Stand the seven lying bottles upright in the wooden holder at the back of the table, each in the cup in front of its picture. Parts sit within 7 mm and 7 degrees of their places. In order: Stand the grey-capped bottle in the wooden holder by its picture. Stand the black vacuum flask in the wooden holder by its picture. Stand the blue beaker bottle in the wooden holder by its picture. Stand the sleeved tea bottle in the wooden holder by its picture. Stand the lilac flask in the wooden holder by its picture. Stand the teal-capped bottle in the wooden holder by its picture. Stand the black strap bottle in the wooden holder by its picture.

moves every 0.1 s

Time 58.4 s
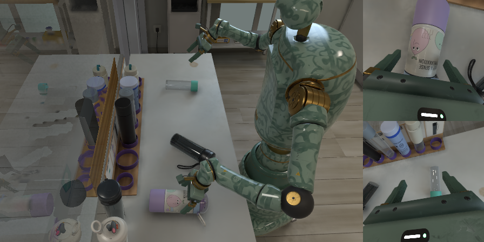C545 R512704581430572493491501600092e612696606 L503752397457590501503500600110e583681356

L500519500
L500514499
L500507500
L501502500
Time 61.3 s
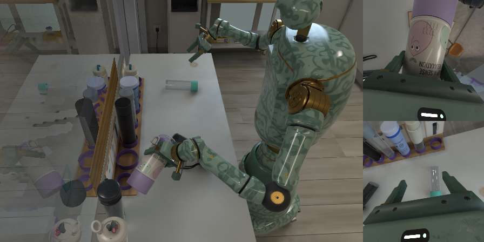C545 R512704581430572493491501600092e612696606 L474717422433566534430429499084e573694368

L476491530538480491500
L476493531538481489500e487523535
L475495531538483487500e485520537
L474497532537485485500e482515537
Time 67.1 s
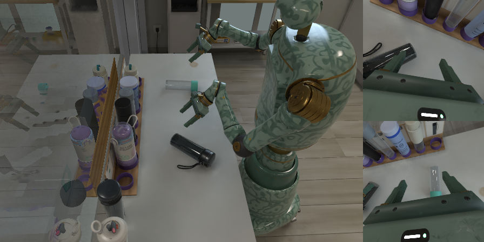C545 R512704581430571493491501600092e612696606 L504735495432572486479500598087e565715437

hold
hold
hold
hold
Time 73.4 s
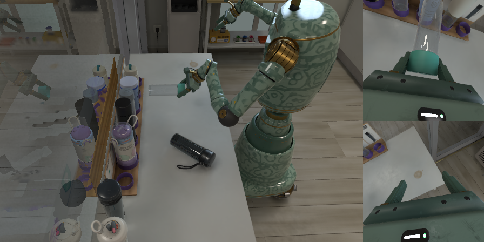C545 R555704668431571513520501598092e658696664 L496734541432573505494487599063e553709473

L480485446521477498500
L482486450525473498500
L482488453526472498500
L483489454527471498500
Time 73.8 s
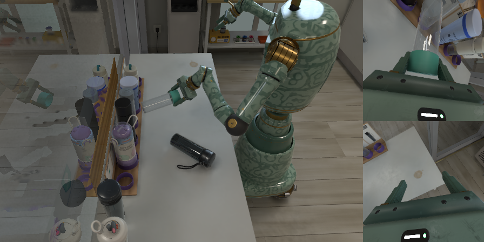C545 R555704668431571513520501598092e658696664 L488728520432573505457454578063e558705456

L484489454528471498500
L484489454528471498500
L484490455527471498500
L483490455527471498500
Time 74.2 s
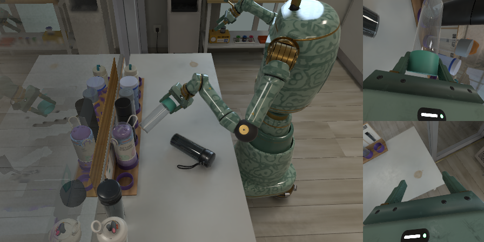C545 R555704668431571513520501598092e658696664 L482724501431572506432433528063e566702446

L483490455527471498500
L483490454528471498500
L483490454528471498500e514504497
L483490454528471498500e510507502
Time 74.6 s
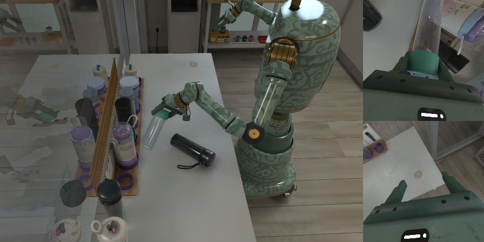C545 R555703668431571513520501598092e658696664 L475720481430571507430435469063e572702442

L483491454527471497500e506507504
L483492453527471497500e502505505
L483491454527471498500e498504506
L482492454527472498500e493502506
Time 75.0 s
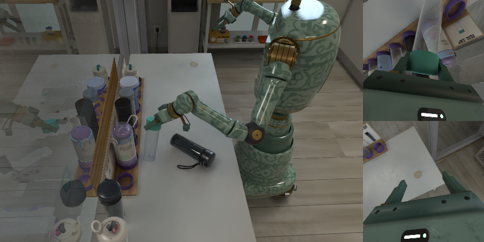C545 R555704668431571513520501598092e658696664 L468717461430571507453462421063e573704444

L481492452527473498500e488499506
L478492449524475498500
L475492446521478499500
L471493445515483499500
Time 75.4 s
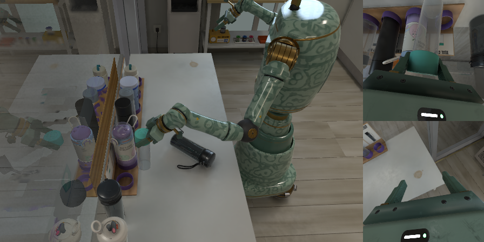C545 R555704668431571513520501598092e658696664 L458714439429570508484495401063e566702445

L468495448509488499500
L467499463504494500500
L470502479
L482502492
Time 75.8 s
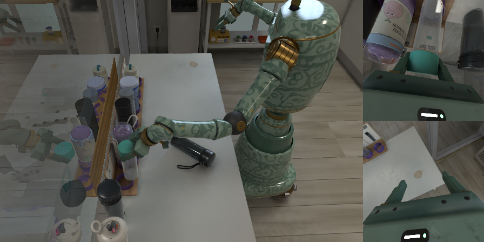C545 R555704668431571513520501598092e658696664 L445714425429570508492502400063e553691445

L494499497498500500500
hold
hold
hold
hold
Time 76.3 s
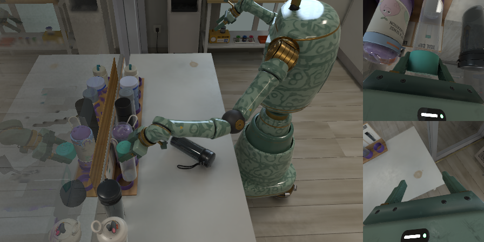C545 R555704668431571513520501598092e658696664 L445714425429570507492501400063e551690445

L493501500
L486503500500500499500
L484507500499500498500
L487510500
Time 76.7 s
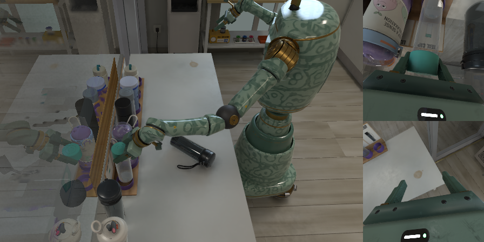C545 R555704668431571513520501598092e658696664 L439717425430571507491500400063e546686448

L493511500
L498512499500500500500
L500513499
L501514500
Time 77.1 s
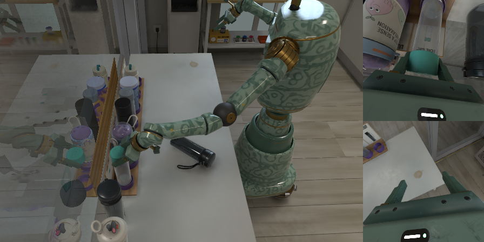C545 R555704668431571513520501598092e658696664 L438723425430571507491501400063e543685450

L501513500
L501511500
L500508500
L500506500
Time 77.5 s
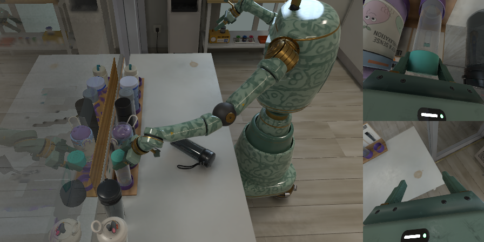C545 R555704668431571513520501598092e658696664 L438727425430571507491501400063e543685451

hold
hold
hold
L501501500500500500520
hold
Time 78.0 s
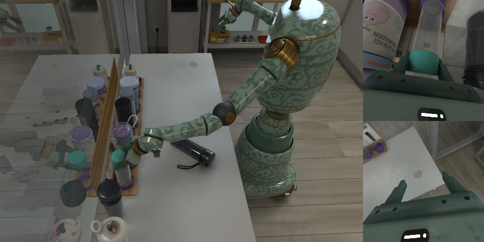C545 R555704668431571513520501598092e658696664 L438728425430571506491500400071e543685451

L500500500
hold
hold
hold
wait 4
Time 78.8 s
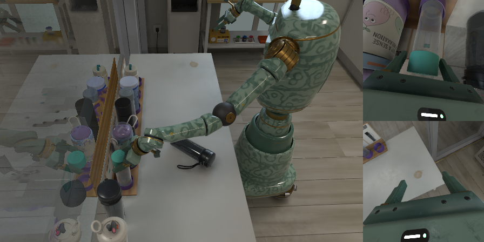C545 R555704668431571513520501598092e658696664 L438728425430571506491501400083e543685451

L515492498
L532484497
L548476496e548527475
L557471496501500500504e552523475
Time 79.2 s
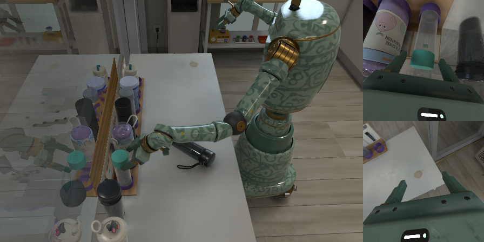C545 R555703668431571513520501598092e658696664 L450722424430571506492500400083e556694444

L561470496502500499500e552517477
L560472497506497498500
L553476500520489494500
L546481503533480489500
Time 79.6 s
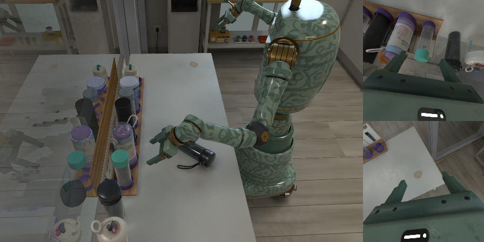C545 R555703668431571513520501598092e658696664 L474710423431572510500513401087e576699436

L537487507539475484500
L531492510539473481500
L522502515538471478500
L513513519536469475500
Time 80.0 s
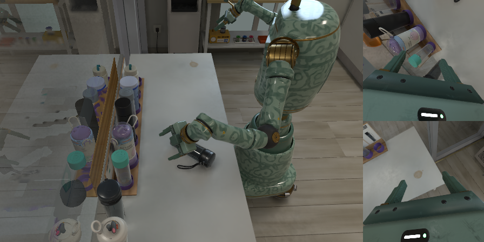C545 R555703668431571513520501598092e658696664 L487707428443577527544557431087e582695431

L504522519533468473500
L498525517529467472500e490487494
L496527515526466470500
L497528513523465469500
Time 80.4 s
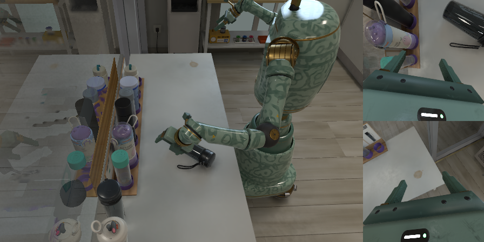C545 R555703668431571513520501598092e658696664 L487717435459582539587548489087e579689427

L500532510519464469500
L502534508515466470500
L505535506510474477500e490500504
L507531504505483486500
